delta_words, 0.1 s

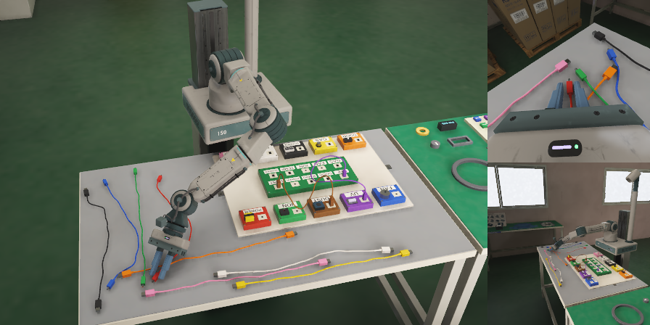R -259 1225 1027, -34 62 -71, -90 0 43, 21. Base. Camera 1241, 0 62 79, 100 0 0

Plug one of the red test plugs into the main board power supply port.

R up 1 close 21 B500500500
